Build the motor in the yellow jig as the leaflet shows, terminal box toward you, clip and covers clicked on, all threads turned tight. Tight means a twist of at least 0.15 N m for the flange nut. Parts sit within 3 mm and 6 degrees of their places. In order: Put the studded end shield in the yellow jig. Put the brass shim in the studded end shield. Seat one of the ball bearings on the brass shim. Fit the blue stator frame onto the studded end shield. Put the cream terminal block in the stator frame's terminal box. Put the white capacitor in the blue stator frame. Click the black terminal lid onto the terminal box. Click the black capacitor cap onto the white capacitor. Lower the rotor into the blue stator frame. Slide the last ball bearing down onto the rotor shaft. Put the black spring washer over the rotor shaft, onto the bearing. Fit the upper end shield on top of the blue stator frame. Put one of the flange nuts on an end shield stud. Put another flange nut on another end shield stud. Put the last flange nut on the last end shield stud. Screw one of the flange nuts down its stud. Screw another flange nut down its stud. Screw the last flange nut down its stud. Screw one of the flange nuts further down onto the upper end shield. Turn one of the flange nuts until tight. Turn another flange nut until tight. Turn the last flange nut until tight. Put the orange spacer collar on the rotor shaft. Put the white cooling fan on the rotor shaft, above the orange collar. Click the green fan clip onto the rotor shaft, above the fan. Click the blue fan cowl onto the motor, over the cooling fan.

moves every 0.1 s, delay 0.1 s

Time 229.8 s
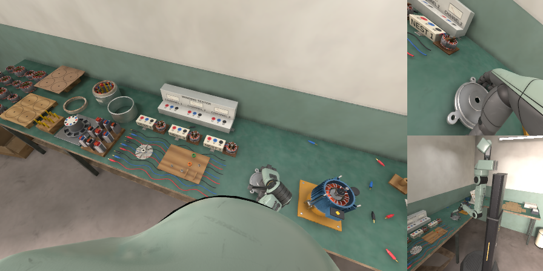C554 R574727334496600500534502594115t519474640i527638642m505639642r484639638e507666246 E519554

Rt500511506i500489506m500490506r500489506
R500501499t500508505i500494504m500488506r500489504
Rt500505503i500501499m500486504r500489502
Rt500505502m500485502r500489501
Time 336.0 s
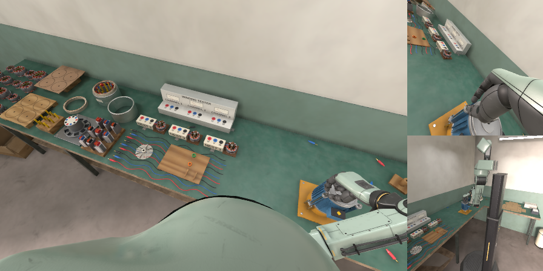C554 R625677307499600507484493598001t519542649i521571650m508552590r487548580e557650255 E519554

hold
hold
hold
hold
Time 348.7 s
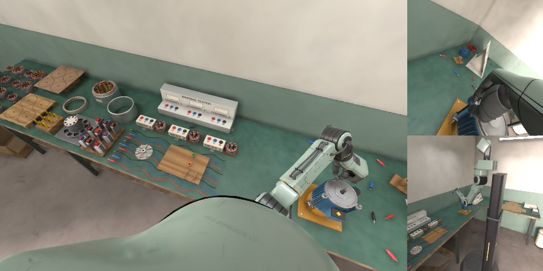C554 R645681327507600498593492465002t520543649i522575651m508552590r487548580e547648280 E519554

R518499507i500497499
R511502522
R496502522
R485500513t508508499i500501500
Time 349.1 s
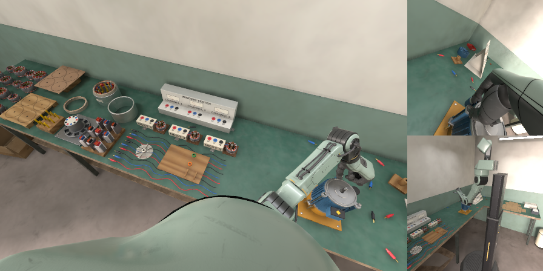C554 R650681328506600497593494464006t513536649i521570650m508552590r487548580e552644283 E519554

R482499493t503503499
R489498477t501501500
R504500477t499499500
R516503486i500494499
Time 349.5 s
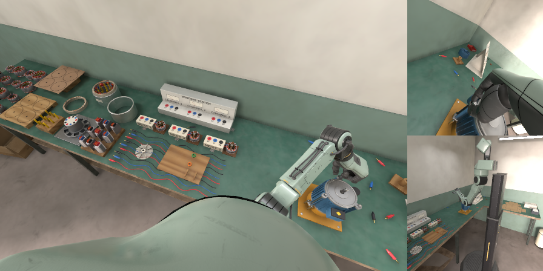C554 R645680327508600498593492465002t520543648i522576651m508552590r487548580e547648280 E519554

R519500508i500498500
R512502522
R502502521t505506499
R495498511t505509499
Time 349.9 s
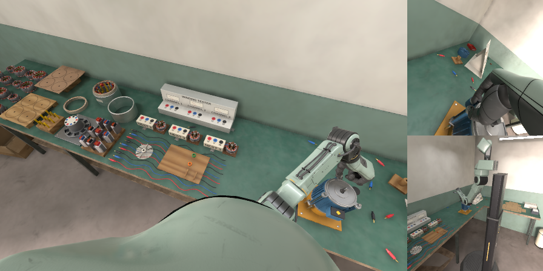C554 R650681328506600497593494464007t516535649i521571650m508552590r487548580e552644283 E519554

R493493503t501503500
R496487498t499500500
R496489491t499499500
R495495485
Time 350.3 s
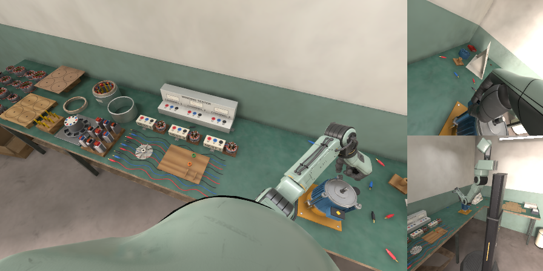C554 R648678330507600498593493464000t520543649i521571650m508552590r487548580e551644284 E519554

R495499484
R496498486
R497498492
R499499497
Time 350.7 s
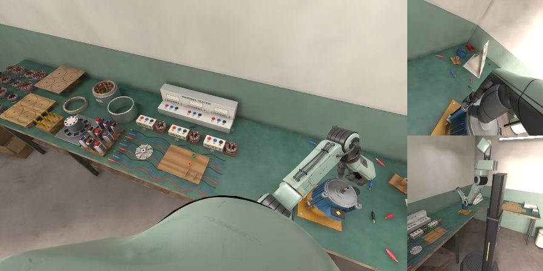C554 R646677324507600498593493464000t519542649i521571650m508552590r487548580e549647280 E519554

R500500500
hold
Ri500501500
Rt500494502i499508502
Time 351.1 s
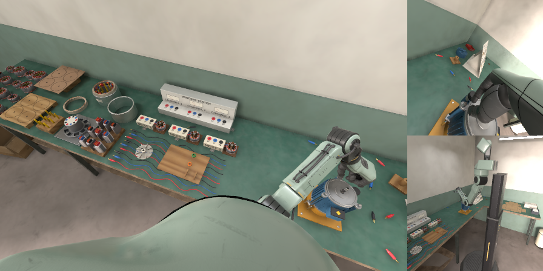C554 R646677323506600498593493464000t519542649i521571650m508552590r487548580e549648279 E519554

Rt500481503i498526503
Rt500465503i498535502
Rt501462500i499539497
Rt501470497i500522497
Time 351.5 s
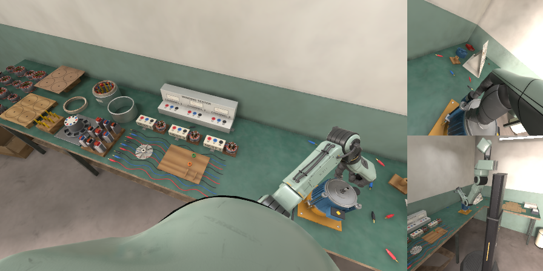C554 R646677323506600498593493464030t519524652i520595654m508552590r487548580e549648280 E519554

Rt500479496i500511498
Rt499486496i500512497
Ri500511497
R500500500500499500500t500502500i500502499
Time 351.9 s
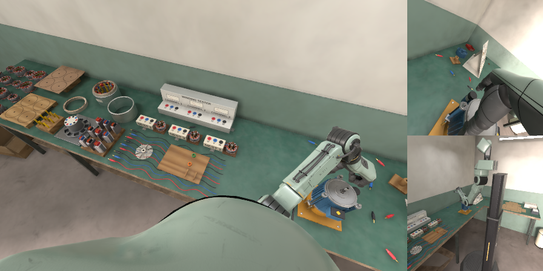C554 R646677323506600498593493464075t520490649i519618651m508552590r487548580e549647280 E519554

R501499501500492500500t500508501i500494501
R501498502500484500500t500511501i500490501
R501498502500479501500t500511500i500490500
R502499502500476501500t500510500i500490500
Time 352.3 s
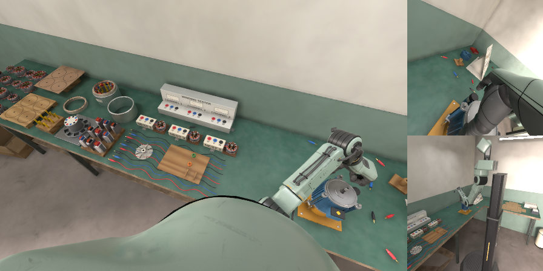C554 R646676324507600498597493476069t520496649i520616650m508552590r487548580e548649277 E519554

R503500503501475501500t500511500i500490500
R502501503501475501500t500509499i500490496
R502499503501475501500t500510492i500489490
R502500503501476501500t501511484i501490485
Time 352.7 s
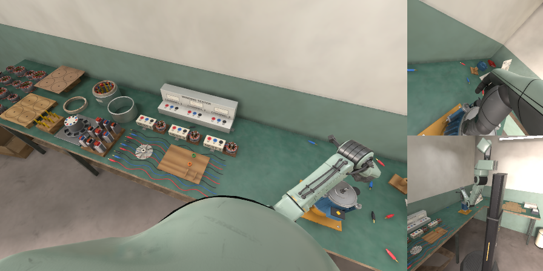C554 R647676325505600500599495513049t520509648i520602649m508552590r487548580e548651272 E519554

R502504502501482500500t502510483i502491484
R501508501500490500500t502506488i503492490
R500507500500495500500t501506494i502491496
Rt500507498i501490500
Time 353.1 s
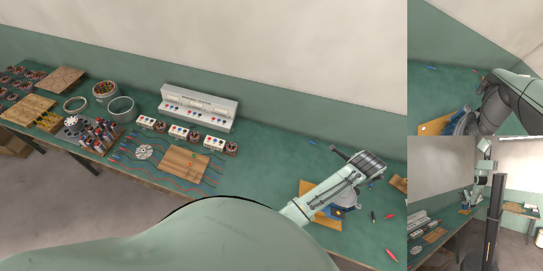C554 R648678326504600502592496540029t522522631i522588631m508552590r487548580e549651269 E519554

Rt500510499i501489500
Ri500495500
Rt501506500i501495500
Rt500507500
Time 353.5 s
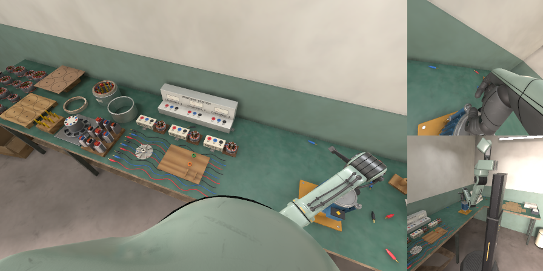C554 R648678326504600502591495541014t522532629i523577631m508552590r487548580e549651268 E519554

Rt500496499i500498499m500500499r500500499
Rt500498499i500496499m500500497r500500497
Rt500499500i500499500m500501500r500500499
Rm500500501r500500501
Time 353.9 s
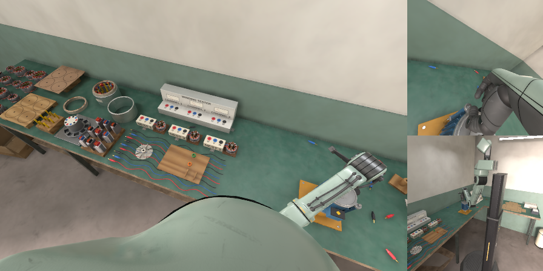C554 R648678326504600502591495541011t522532628i524574630m508552589r487548579e549651268 E519554

Rt500504500
Rt500501500
Rt500502499i500498499m500500498r500500498
Rt500501500i500501500m500500501r499500500
Rt500500501i500501500m500500501r500500501
Rt500502500i500499500m500500499r500500499
Ri500498499m500500496r500500497
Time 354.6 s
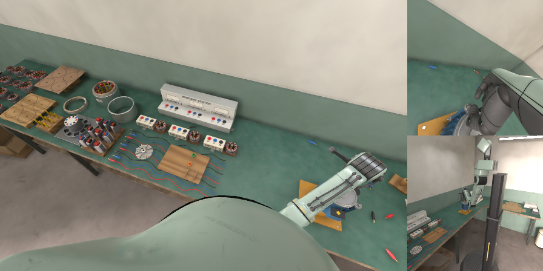C554 R648678326504600502591495541007t522536629i524574630m508552590r486548580e549651268 E519554

hold
R500501500t500501500i500501500m500500502r500500502
R500507500m500500503
R501514500
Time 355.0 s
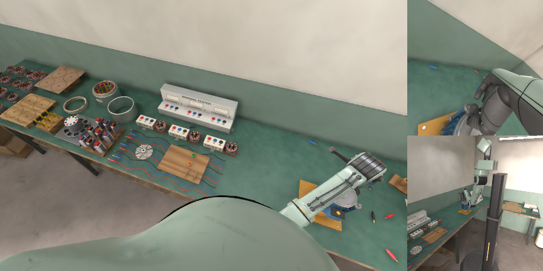C554 R648679326504600502591495541005t522538628i524573630m508552588r486548578e549651268 E519554

R501516501m500500501
R500515501
R500509500500500500500
hold
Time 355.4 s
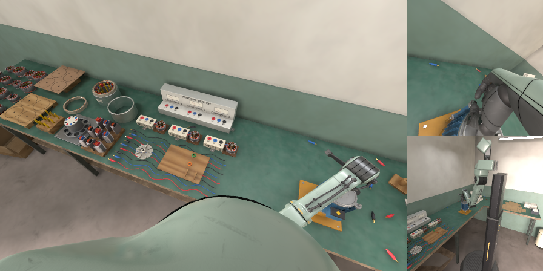C554 R648686326504600502591496541005t522539628i524574630m508552589r486548580e548652268 E519554

hold
Rt500501500i500499500
Rt499504500i500496500
hold
R500500500t500504500i501496500
Rt500498500i500496500
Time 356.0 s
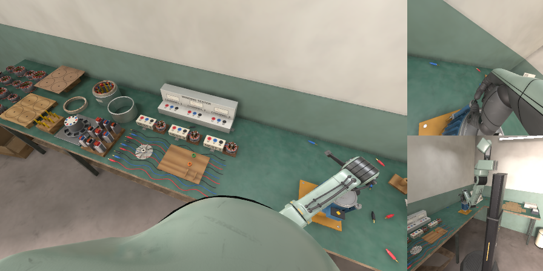C554 R648686326504600502591496541001t522541628i524571630m508552589r486548580e548652268 E519554

Ri500496500
Rt500503498i500497498
Rt502515493i503487492m500500497r500500497
Rt503520490i504484489m500500496r500500496
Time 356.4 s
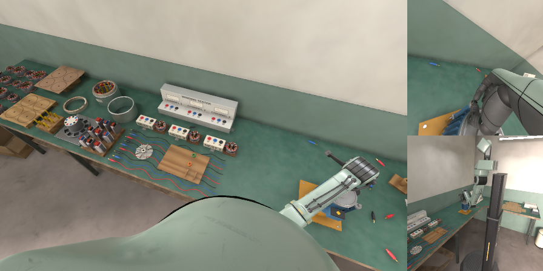C554 R648686326504600502591496541000t522541628i525568630m508552589r486548580e548652268 E519554

Rt502514494i502488494
Ri502487493m500500496r500500496
Rm500500496
R500501500500501500500t502515492i502486491m500500496r500500497
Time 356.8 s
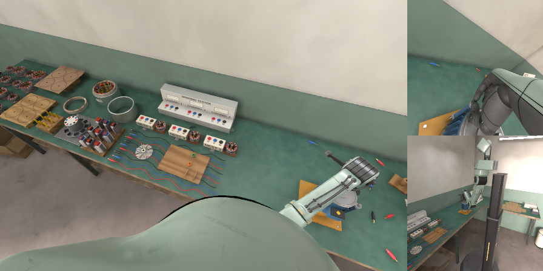C554 R648686326504600502591496541000t522543628i525567630m508552585r486548576e548652268 E519554

R500501501500507500500t503518490i502483489m500500496r500501497
R499502501500515501500t504520489i500482488m500500496r500501497
R499502501500518500500t506522487i498481487r500501497
R500502499499519500500t507525484i504477483m500501497r500501497
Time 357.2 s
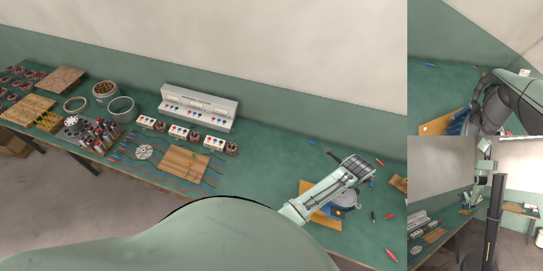C554 R648686326504600502595496530000t520543628i526567630m508552579r486549571e548652269 E519554

R500502499499519500500t508528482i506475481
R500503499500519500500t508528481i506475480m500501498r500501498
R500503499500519500500m500501499r500502499
R499503499499519501500
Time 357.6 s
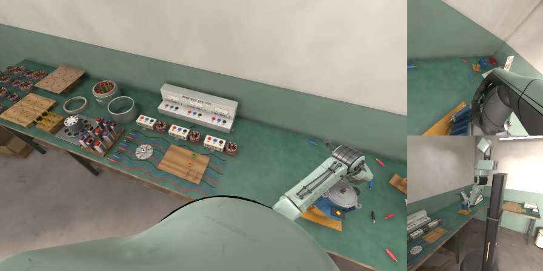C554 R648686326505600501600495502000t520543628i525567631m508553576r486550568e547651273 E519554

R499503500499519501500
R499503500500519500500
R499503500500519500500
R499503500499519500500
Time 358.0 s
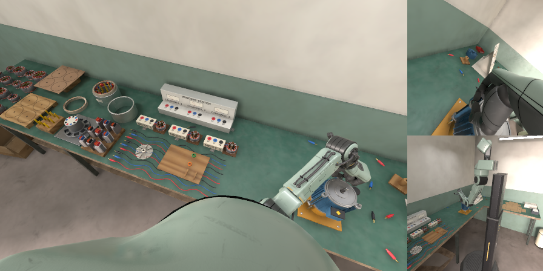C554 R648686326504600500596496474000t520544628i525567631m508554576r486552568e549648278 E519554

R500503500499519501500
R500503500500518501500
R499503500500518500500
R499503500499519500500
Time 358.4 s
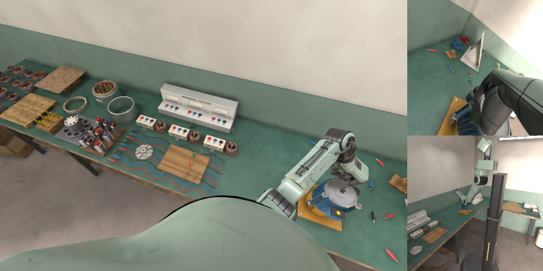C554 R648686326504600499585496448000t521544628i525567631m508554576r486552568e553643284 E519554

R500503500499519501500
R500503500499519501500
R499503500500519500500
R499503500500519500500
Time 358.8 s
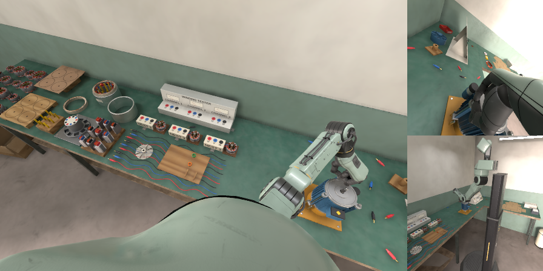C554 R648686326503600497567496426000t521544628i525567631m508554576r486552568e558636291 E519554

R499503500500519501500
R499503500500518501500
R499503500499512501500
hold
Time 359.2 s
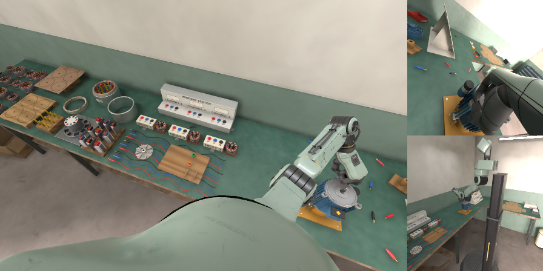C554 R647686326503600497544496410000t521544628i525567631m508554576r486552568e564626297 E519554

hold
R500502500t506524486i505479485
R500501500t503510495i502491495
R500500500t500499500i500499500
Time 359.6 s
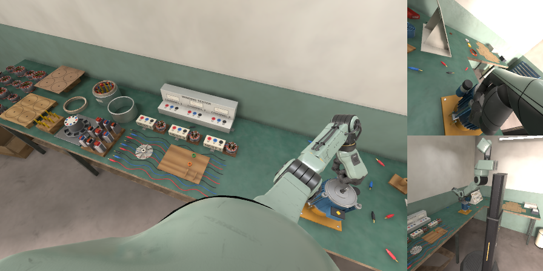C554 R647686326502600496540496409000t521544628i525567631m508554576r486552568e566623298 E519554

Ri500501500
R499500500t500499500
R497499499t500499500i500501500
R495498498t500497500i499503500
R493497497t500495500i499507499m500499503r500499503
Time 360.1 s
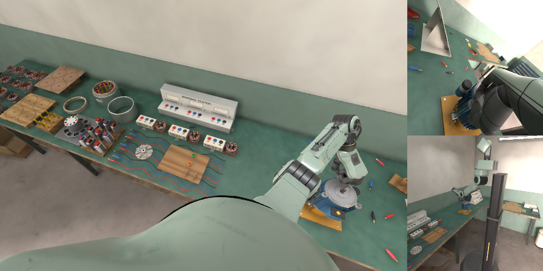C554 R646685326501600496540496409000t521542628i525569631m508554576r486552568e565624298 E519554

R493497497t501497500i499505499m500498508r500498506
R494499497i500503500m500498509r500499506
R497500498m500499508r500499506
Rm500500506r500499505
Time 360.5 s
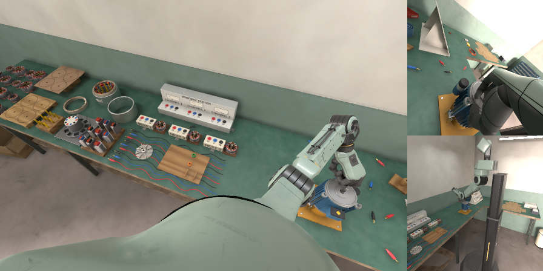C554 R644684325502600496541496409005t521539628i524574630m508552584r486551574e562628296 E519554

R500500500m500501504r500498505
Rt501500501
R500500500500498500500
R501500500500489500500
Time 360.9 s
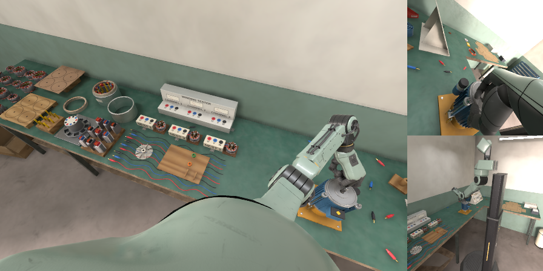C554 R644684325502600496541496409006t522538629i524574631m508552589r486549579e562628296 E519554

R502500501501480500500
R502500501501474500500
R503500500500472499500
R503501500500472499500r500500501
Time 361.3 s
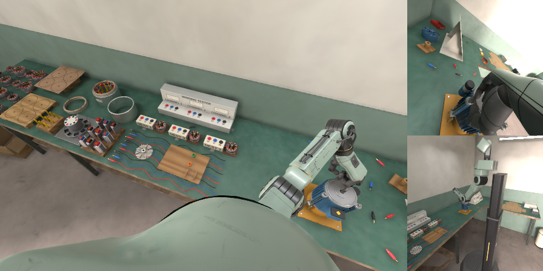C554 R645684325502600497567496426006t522538629i524574631m508553589r486548579e557636291 E519554

R503501500500472500500
R503500500500471500500
R503500501501471500500
R503501501501472500500
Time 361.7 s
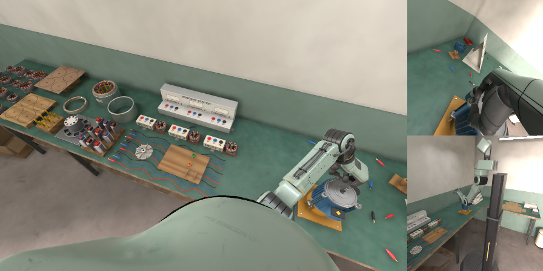C554 R646684325503600498592496462006t522538629i524574631m508553589r486548580e550646282 E519554

R503500501501472500500
R504500500501472500500
R504501500501472499500
R503503501501476500500
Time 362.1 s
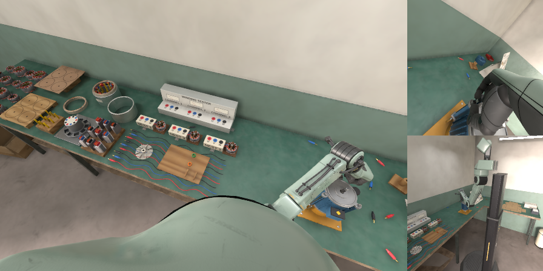C554 R648684326504600500600496504006t522538629i524574631m508553589r486548580e547651274 E519554

R502504501501481500500
R501503500501489500500
hold
R500500500500500500500
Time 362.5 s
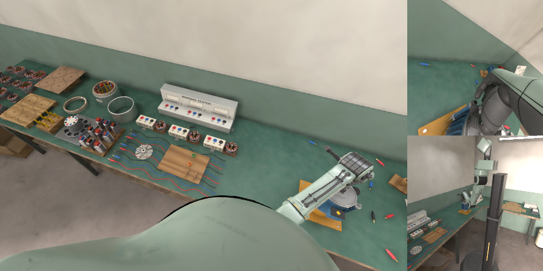C554 R648686326504600502596496527006t522538629i524574631m508553589r486548580e547652269 E519554

hold
Rt500501500i500498500
Rt500505500i500495500
Ri500495500
Ri501495500
Rt500498499i501495500
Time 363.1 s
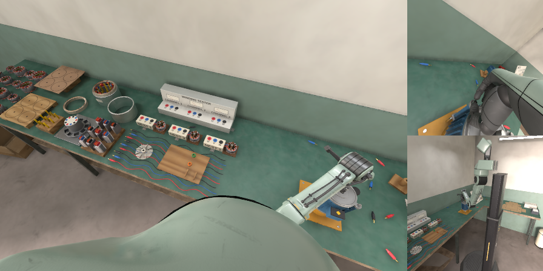C554 R648686326504600501596496527001t522541629i524571631m508553589r486548580e547652269 E519554

Ri501495500
R501501500500501500500t501506497i501495497r500500499
R500501500500507500500t502518491i503486490m500500497r500500497
R498501500500514500500t502520490i503485489m500500496r500500496
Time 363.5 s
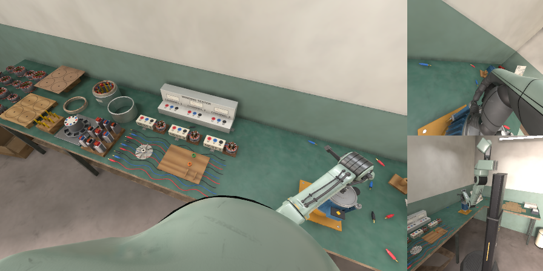C554 R648686326504600501596496527000t522540628i525566631m508553589r486548580e547652269 E519554

R499501500500517500500t503520489i504483489
R499501500499517500500t504522488i504482487m500500496r500500496
R499502500499517500500t505524486i505479485m500500496
R499502500500517500500t506527483i506477483m500500496r500500497
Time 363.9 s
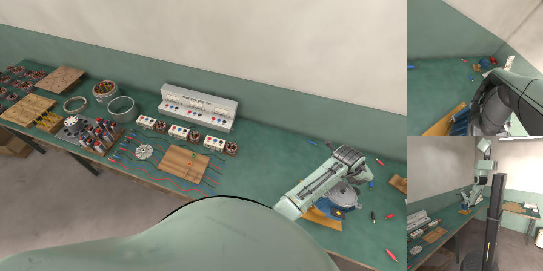C554 R648686326504600500600496503000t521542628i525566630m508553585r486548575e547651273 E519554

R499502500500517500500t507529481i506475481m500500496r500501497
R499502500500517500500m500500496r500501497
R499502500499517500500r500501497
R499502500499517501500m500501497r500501497
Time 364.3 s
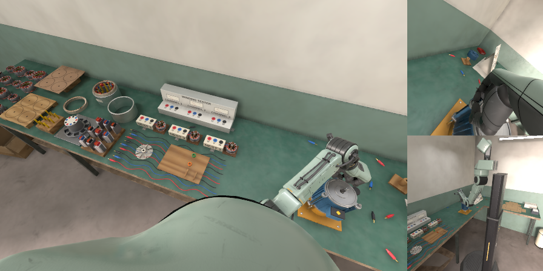C554 R648686326505600500597495477000t520543628i525566630m508553579r486549571e548649277 E519554

R500502500500517501500
R500502500500516500500
R500502500500510500500r500502499
hold
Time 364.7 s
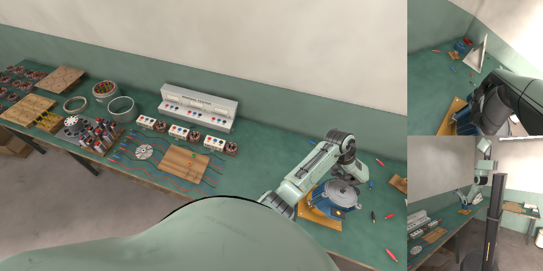C554 R648686326504600498588496453000t520543628i525566630m508554576r486550568e552645283 E519554

R500502500
hold
Rt506522486i505480486
R500502500499499501500t502508496i501493496
R500502501t500499500i500500501
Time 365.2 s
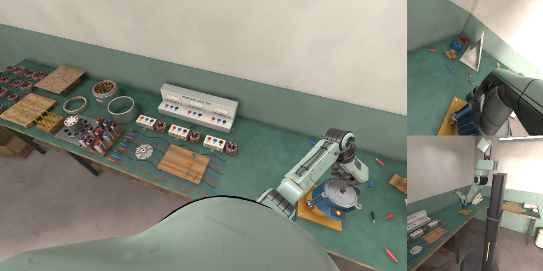C554 R648686326504600498587496451000t520543628i525566630m508554576r486552568e552644283 E519554

Ri500501500
R500501500t500499500i500501500
Rt500499500i500501499
R499500498t500497500i499503500
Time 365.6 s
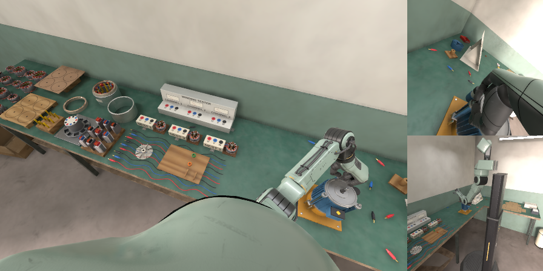C554 R648686326503600498587496451000t520541628i525568631m508554576r486552568e552644284 E519554

R498498496t501495500i499507500m500499504r500498503
R496497494t502496500m500499508r500497507
R496497493t502499500i500503500m500498509r500497508
R497499494m500500507r500498507
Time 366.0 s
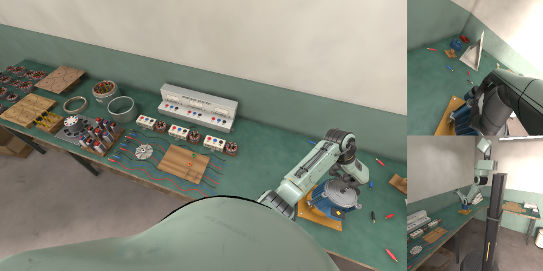C554 R646685324503600498587496451007t521537628i524574630m508553582r486549572e551645282 E519554

R498499497t501502500m500500505r500499505
hold
Rm500500502r500500502
hold
R500500501500498500500
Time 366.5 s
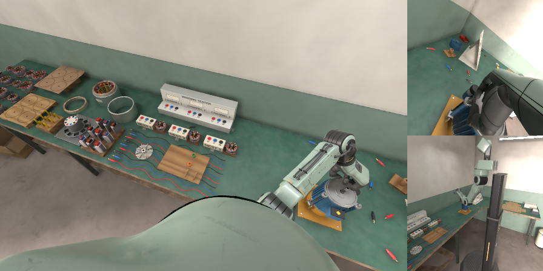C554 R646685323503600498587496451005t522539628i524574630m508552589r486548579e550646281 E519554

R501500502500492500500
R503501504500486500500
R504501505500482500500
R504500506500480500500
